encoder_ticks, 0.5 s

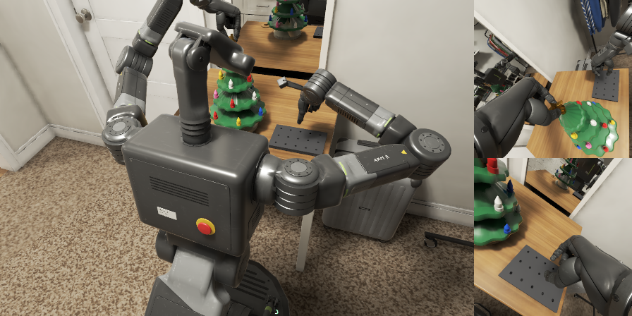R joints 90 51 -71 124 64 -77 65, 481 -128 913, -3 17 -98, 98 18 0, 13, tips 15 27 124, 15 67 125, 6 43 74, -10 40 66, -21 39 60. L joints 104 33 -44 92 86 -98 16, 508 119 1143, 4 -7 -100, -73 68 -8, 1, tips 16 -36 125, 16 -57 126, 6 -45 63, -10 -43 56, -22 -42 51. Torso joints 189. Base. Camera -391 -315 1596, 64 32 -70, 39 -92 -7
3076,2632,1237,3453,2773,1171,2785,13,15,27,124,15,67,125,6,43,74,-10,40,66,-21,39,60,3236,2421,1545,3098,3027,928,2230,1,16,-36,125,16,-57,126,6,-45,63,-10,-43,56,-22,-42,51,189,0,0,2048

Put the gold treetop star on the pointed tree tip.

3076,2632,1237,3454,2773,1171,2786,13,15,27,124,15,67,125,6,43,74,-10,40,65,-21,39,60,3279,2402,1550,3042,3035,902,2211,19,15,-23,124,15,-71,126,6,-43,72,-10,-40,64,-21,-40,56,189,0,0,2048
